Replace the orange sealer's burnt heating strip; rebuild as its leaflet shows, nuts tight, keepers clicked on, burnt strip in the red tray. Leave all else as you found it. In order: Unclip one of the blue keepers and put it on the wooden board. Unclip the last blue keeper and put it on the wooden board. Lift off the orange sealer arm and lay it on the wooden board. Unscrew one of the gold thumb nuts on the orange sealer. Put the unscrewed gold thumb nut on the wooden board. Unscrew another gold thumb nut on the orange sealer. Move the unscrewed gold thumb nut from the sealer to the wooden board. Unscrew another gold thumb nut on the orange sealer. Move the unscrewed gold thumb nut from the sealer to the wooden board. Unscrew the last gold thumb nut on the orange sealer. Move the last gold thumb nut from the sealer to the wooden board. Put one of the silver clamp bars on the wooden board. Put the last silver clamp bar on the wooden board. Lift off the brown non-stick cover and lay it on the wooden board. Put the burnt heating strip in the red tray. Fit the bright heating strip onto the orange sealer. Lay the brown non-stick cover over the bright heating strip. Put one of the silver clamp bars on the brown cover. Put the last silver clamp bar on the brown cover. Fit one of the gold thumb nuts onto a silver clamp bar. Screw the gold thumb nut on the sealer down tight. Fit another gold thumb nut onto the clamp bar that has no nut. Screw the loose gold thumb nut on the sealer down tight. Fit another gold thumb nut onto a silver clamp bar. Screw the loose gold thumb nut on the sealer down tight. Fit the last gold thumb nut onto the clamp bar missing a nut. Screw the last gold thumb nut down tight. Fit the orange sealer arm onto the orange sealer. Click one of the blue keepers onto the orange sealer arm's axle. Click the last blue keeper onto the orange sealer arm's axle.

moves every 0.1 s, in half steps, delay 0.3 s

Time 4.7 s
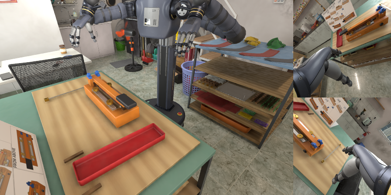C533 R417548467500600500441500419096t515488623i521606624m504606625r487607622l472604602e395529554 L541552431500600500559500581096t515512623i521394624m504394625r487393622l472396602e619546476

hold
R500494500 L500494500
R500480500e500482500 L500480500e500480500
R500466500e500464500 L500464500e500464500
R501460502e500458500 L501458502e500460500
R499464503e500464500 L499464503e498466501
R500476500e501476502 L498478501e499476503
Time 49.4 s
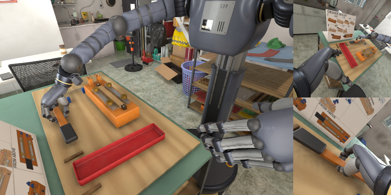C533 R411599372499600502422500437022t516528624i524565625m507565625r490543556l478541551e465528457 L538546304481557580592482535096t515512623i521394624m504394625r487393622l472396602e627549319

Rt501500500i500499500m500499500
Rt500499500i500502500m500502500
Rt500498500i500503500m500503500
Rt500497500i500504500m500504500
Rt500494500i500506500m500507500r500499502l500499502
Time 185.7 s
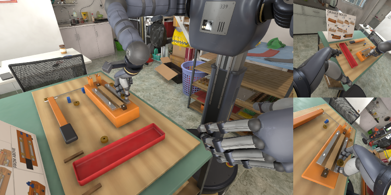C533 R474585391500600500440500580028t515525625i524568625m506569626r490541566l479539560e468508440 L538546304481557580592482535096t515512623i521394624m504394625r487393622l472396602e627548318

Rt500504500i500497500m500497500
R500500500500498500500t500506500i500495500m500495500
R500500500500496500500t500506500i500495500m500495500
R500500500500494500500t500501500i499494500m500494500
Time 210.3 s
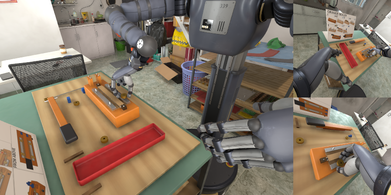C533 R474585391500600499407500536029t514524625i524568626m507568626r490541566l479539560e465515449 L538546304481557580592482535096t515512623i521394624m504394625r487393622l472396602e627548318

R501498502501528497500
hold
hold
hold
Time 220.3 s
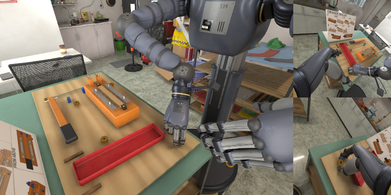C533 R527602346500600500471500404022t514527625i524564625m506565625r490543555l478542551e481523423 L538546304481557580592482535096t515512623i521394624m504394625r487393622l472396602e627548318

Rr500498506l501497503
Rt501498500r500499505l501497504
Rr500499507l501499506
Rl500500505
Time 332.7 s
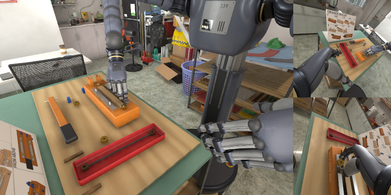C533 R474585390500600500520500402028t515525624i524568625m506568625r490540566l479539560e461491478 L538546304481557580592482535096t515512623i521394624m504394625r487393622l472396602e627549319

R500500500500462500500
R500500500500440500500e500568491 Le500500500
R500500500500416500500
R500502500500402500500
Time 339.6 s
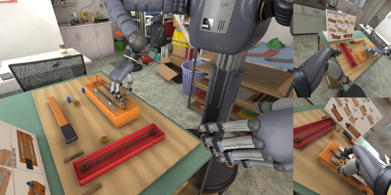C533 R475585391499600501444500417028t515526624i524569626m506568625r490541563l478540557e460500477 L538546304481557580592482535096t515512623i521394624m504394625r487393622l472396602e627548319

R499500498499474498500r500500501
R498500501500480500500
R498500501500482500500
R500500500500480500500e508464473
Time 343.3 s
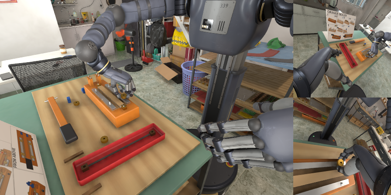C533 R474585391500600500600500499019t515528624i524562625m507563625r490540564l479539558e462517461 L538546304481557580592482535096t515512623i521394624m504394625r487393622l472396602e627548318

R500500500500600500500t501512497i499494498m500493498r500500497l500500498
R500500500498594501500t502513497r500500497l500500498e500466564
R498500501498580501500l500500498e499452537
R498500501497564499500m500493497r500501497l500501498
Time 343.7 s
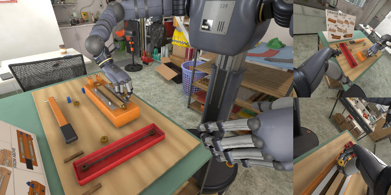C533 R474585391499600501571501429019t514529624i524562626m506563625r490540561l479539555e460513480 L538546304481557580592482535096t515512623i521394624m504394625r487393622l472396602e627548318

R500500500499554498500
R500500500500552500500e501480506
R500500500500552500500i498493498r499501499l500501499
R500500500500552500500
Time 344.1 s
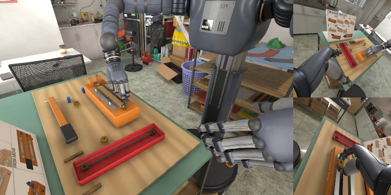C533 R474585391500600500526500403019t515529624i524562625m507563626r490541557l479540553e460504485 L538546304481557580592482535096t515512623i521394624m504394625r487393622l472396602e627548318

R500500500500554500500
R500500500500556500500r500502499l500501499
R500500500500570500500
R500500500500586500500
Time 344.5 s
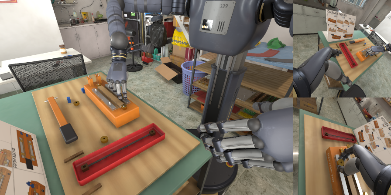C533 R474585391500600500487500401019t514529624i524562625m507563625r490542557l478541552e460506487 L538546304481557580592482535096t515512623i521394624m504394625r487393622l472396602e627548318

R500500500498596501500e498532442
R500500500501602502500
R500500500501606502500
R500500500500606500500e512534405
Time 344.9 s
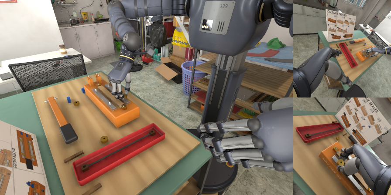C533 R474585391500600500432500427019t515529624i524562625m507563625r490543556l478542551e460514481 L538546304481557580592482535096t515512623i521394624m504394625r487393622l472396602e627548318

R500500500502604499500
R500500500503604501500e519506408
R502500499503604501500e519470408
R502500499504604498500e521454413
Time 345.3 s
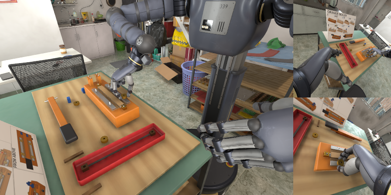C533 R474585391500600499400500498019t514529624i524562625m507563625r490543556l478542551e462522462 L538546304481557580592482535096t515512623i521394624m504394625r487393622l472396602e627548318

R500498500502596499500e519460435
R500498500502582499500e516484457
R502498499502572499500t504514496i499494498e514530476
R500498500502548499500e510542493
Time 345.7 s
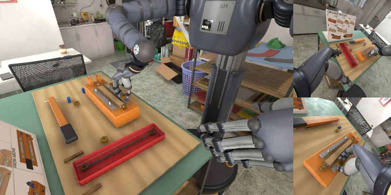C533 R474585391499600499426500568019t514529624i524562625m507563625r490543556l478542551e466515445 L538546304481557580592482535096t515512623i521394624m504394625r487393622l472396602e627548318

R500500500501518497500
hold
hold
R500498500500498500500t503511497i499495498m499494497
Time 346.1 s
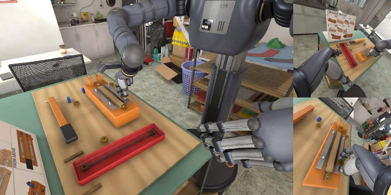C533 R474585391500600500455500589018t514529624i524562625m507563625r490543556l478542551e468520442 L538546304481557580592482535096t515512623i521394624m504394625r487393622l472396602e627548319

R500498500500488500500t501505499i500498499m500497499e497484499
R500498500500452500500t500499500i500501500m500501500
R500498500500414500500t500498500i500502500m500502500
R500500500500398500500t499497500i500503500m500503500e482464535
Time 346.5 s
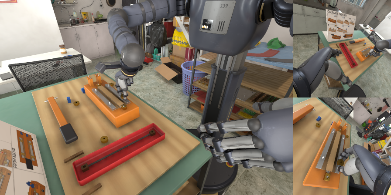C533 R474585391500600500451500587019t515529624i524563625m506563625r490543556l478542551e468519442 L538546304481557580592482535096t515512623i521394624m504394625r487393622l472396602e627548318

R501500502500398500500t499497500i500503500m500504500
R501500502500398500500e479460557
R500500500500396500500t500499500i500502500r500499502l500499501
R500498500500396500500r500498506l501498505e483470578
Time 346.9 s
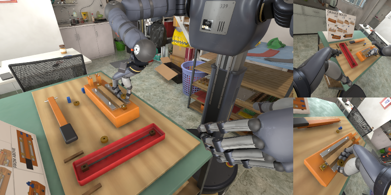C533 R474585390500600500406500534026t515526624i524566625m506567626r490543556l478542551e464511449 L538546304481557580592482535096t515512623i521394624m504394625r487393622l472396602e627548318

R501498502500398500500r500499504l500499503
R499500503500398500500r500497504l501499505e489470590
R499502503499398498500r500498504l501499504
R500500500499398498500e501466570
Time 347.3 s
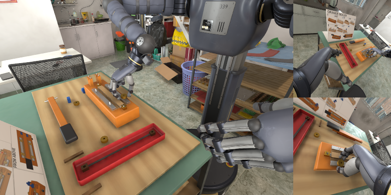C533 R474585390499600500410500456029t515525624i524568625m506569626r490542560l478540555e460504466 L538546304481557580592482535096t515512623i521394624m504394625r487393622l472396602e627548318

R498500501499402498500l500500502
R496498497499432498500r500500502l500500501
R496498497499466498500
R497500499499480498500r500501501
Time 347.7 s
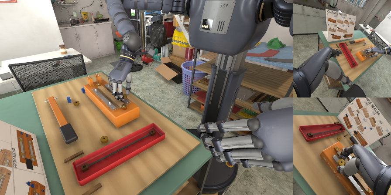C533 R475585391499600501468501405029t515524624i524568625m506569626r490540564l479539559e460496480 L538546304481557580592482535096t515512623i521394624m504394625r487393622l472396602e627548318

R497498499500480500500
R500500500500480500500
R500500500500480500500
R500500500500480500500
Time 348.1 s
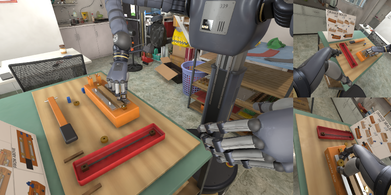C533 R474585391500600500490500401029t515524624i524568625m506569626r490540566l479539559e461491478 L538546304481557580592482535096t515512623i521394624m504394625r487393622l472396602e627548318

R500498500500482500500e510466472
R500500500500482500500e507482483
R498500501500480500500e500500500
R497500499500476500500
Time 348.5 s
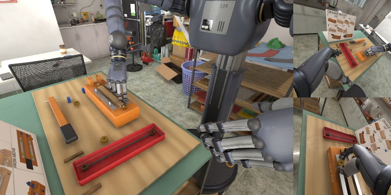C533 R474585391499600500505500400029t515524624i524568625m506569626r490540566l479539559e463483473 L538546304481557580592482535096t515512623i521394624m504394625r487393622l472396602e627548318

R500500500500468500500
R501500502500464500500e484588550
R499500503500466500500
R501500502500466500500e495564521
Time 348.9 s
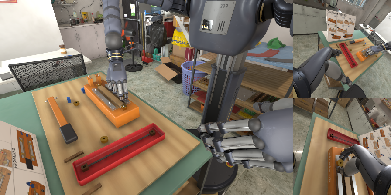C533 R474585390499600500524500403029t515524624i524568625m506569626r490540566l479539559e461491477 L538546304481557580592482535096t515512623i521394624m504394625r487393622l472396602e627548318

R502500499500462500500
R500500500500442500500e499572494 Le498502501
R499500498500418500500
R498502501502404499500
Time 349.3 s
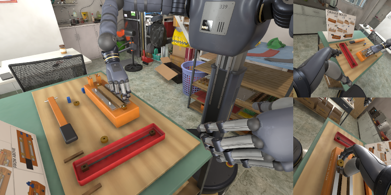C533 R474585391499600500549501413029t515524624i524568625m506569626r490540566l479539559e460505482 L538546304481557580592482535096t515512623i521394624m504394625r487393622l472396602e627549318

R499498498500398500500
R502500499500396500500e510512408
R502500499501396502500
R502500499501416502500
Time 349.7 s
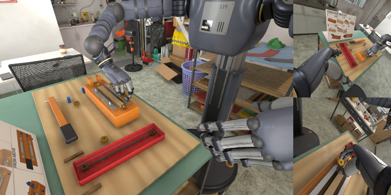C533 R474585391500600500593500464029t515524624i524568625m506569626r490540566l479539559e460516471 L538546304481557580592482535096t515512623i521394624m504394625r487393622l472396602e627549318

R500500500503444501500
R498500501503470501500e508492468
hold
R500500500
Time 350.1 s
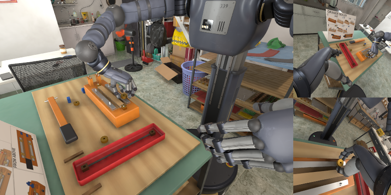C533 R474585391500600500597500526029t515524624i524568625m506569626r490540566l479539559e463517455 L538546304481557580592482535096t515512623i521394624m504394625r487393622l472396602e627549319

hold
Rt500502500i500499500m500498500
Rt500506500i500495500m500494500
hold
R500500500500502500500t500505500i500495500m500494500
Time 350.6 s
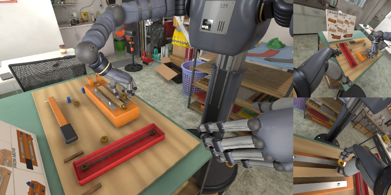C533 R474585391500600500595500530028t515525624i524568625m506568626r490540566l479539559e463516453 L538546304481557580592482535096t515512623i521394624m504394625r487393622l472396602e627548319

R500500500500504500500t500501500i500499500m500499500
R500500500500516500500t501506498i499498499m500497498
R498500501500530500500t501511496i499495498m500495497r500500497l500500498
R500500500498556501500t502514496i499494498m500494497l501500497
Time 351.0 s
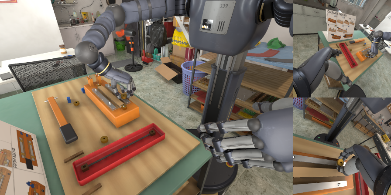C533 R474585390500600500596500528021t515528625i524564626m506563626r490540566l479539559e463516453 L538546304481557580592482535096t515512623i521394624m504394625r487393622l472396602e627548319

R500500500498586501500t502512497r500500497e484496579
R501500502500600500500t502510498m500496499r500500497l501501498
R501498502500602500500l500500498e491484593
R501498502498600501500t503512497r500500497l500500498
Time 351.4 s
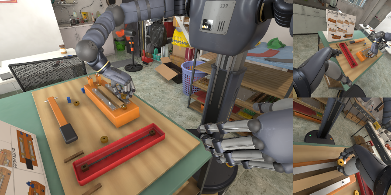C533 R474585390499600500599501486018t514530624i524564625m507562625r490540563l479539557e461517464 L538546304481557580592482535096t515512623i521394624m504394625r487393622l472396602e627549319

R500500500498598501500m499495498l500500498e500468571
R500500500497584499500i499494499r500501497l500501498e500456543
R501500502497562499500l500501498
R500500500500550500500r500501498l500501498
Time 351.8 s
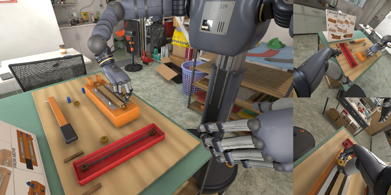C533 R474585390499600501561501421018t514530624i524564625m506563625r490540560l479540554e460512482 L538546304481557580592482535096t515512623i521394624m504394625r487393622l472396602e627549318

R502500499500546500500e502452495
R502500499500544500500t503508498i499495498m500497499r499501499l500501499
R503500501500544500500t503510497
R503500501500546500500t504511497i498495498m500496499r500501499
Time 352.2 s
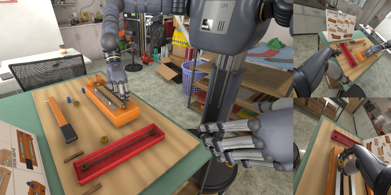C533 R474585391500600500523500403018t514530624i524564625m506562625r490541557l478541552e460502484 L538546304481557580592482535096t515512623i521394624m504394625r487393622l472396602e627549319

R502500499500548500500t504513496i498494498r500501499
R502498499500550500500t504513497
R502500499500560500500
R502500499500580500500r500501500e499542478
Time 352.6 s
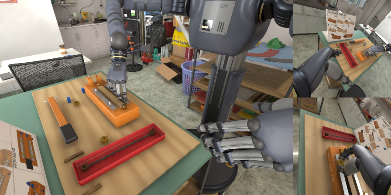C533 R474586391500600500489500401018t514530624i523564625m506562625r490542556l478542551e460503486 L538546304481557580592482535096t515512623i521394624m504394625r487393622l472396602e627549319

R502498499500596500500e497534449
R501500497500604500500
R501500497501606502500e502530408
R499500498503606501500
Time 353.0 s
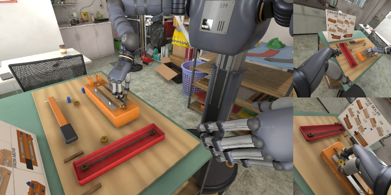C533 R474585391500600500436500423018t514530624i523564625m506562625r490543556l478542551e460511481 L538546304481557580592482535096t515512623i521394624m504394625r487393622l472396602e627548319

R499498498503606501500
R499498498503604501500e520528412
R499500498502604499500e523492408
R500500500502606499500e523464412
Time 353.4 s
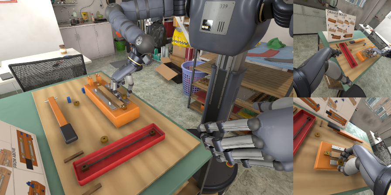C533 R474585391500600499400500492018t514530624i523564625m506562625r490543556l478542551e462518462 L538546304481557580592482535096t515512623i521394624m504394625r487393622l472396602e627549319

R499498498503606501500e522476431
R499498498503606501500
R499498498502586499500e516540475
R498498501501544497500t506512497m500495498
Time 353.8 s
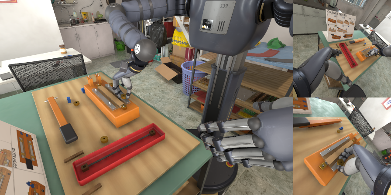C533 R474586391499600499424500565018t513530624i523564625m506562625r490543556l478542551e466515445 L538546304481557580592482535096t515512623i521394624m504394625r487393622l472396602e627549319

hold
hold
hold
R500500500500500500500
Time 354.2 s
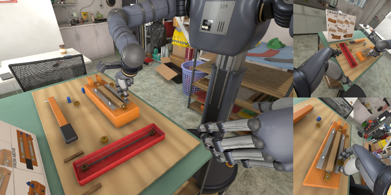C533 R474585391499600499455500589018t514530624i523564625m506563625r490543556l478542551e468520442 L538546304481557580592482535096t515512623i521394624m504394625r487393622l472396602e627549318

hold
hold
hold
R497498499504498498500t503508498i500495499m500497499
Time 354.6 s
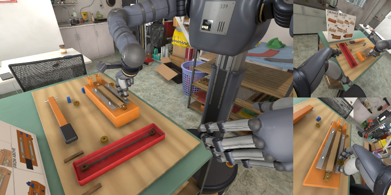C533 R474586391499600499455501589018t514530624i523564625m506563625r490543556l478542551e468520442 L538546304481557580592482535096t515512623i521394624m504394625r487393622l472396602e627549318

R497498499504488498500t501502500i500499500m500499500e498476496
R497498499502452499500t500499500i500501500m500501500e492446502
R498498501501416497500t500498500i500502500m500503500
R498498501502400499500t500497500i500503500m500504500e485458531
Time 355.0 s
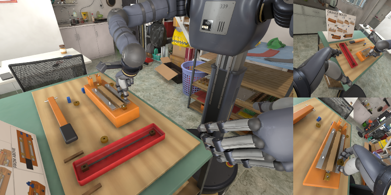C533 R474585391499600500451500587019t514529624i524565625m506563625r490543556l478542551e468518442 L538546304481557580592482535096t515512623i521394624m504394625r487393622l472396602e627549318

R500500500502398499500t500497500i500503500
R501500502502398499500i499500500
R502500504502398499500i500499500e481466565
R501500502500398500500t501499500m500501500r500498503l501498502
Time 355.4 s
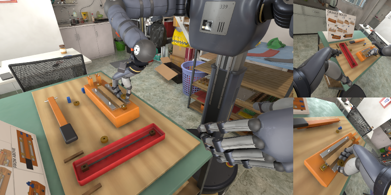C533 R474585390500600499406500535026t514526625i524568625m505567626r490543556l478542551e465508448 L538546304481557580592482535096t515512623i521394624m504394625r487393622l472396602e627548319

R501500502500398500500i500501500m501501500r500499503l500499503e483470586
R499498503500398500500t501500500i500501500r500498506l500498506
R499500503500398500500i500501500r500500504
R499502503499398498500r500500502l500500503e499490582
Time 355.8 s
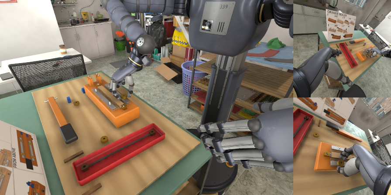C533 R474585390500600500409500458028t515525625i523567625m506568626r490542558l478540553e461501464 L538546304481557580592482535096t515512623i521394624m504394625r487393622l472396602e627549318

R498500501499404498500r500500502l501500502
R497498499499432498500
R496496497499464498500r500500502
R498498496500478500500r500500502l500500501
